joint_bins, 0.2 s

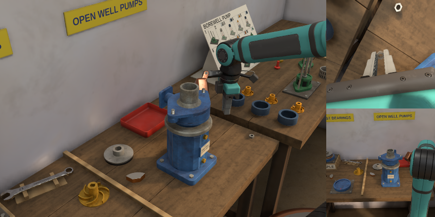R joints 37 -9 123 0 66 -61, 435 -286 827, 0 0 -100, -41 91 0, 16. Camera 348 779 1480, 25 -81 -53, -96 -29 -1

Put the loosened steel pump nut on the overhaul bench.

132 132 137 128 114 119 0
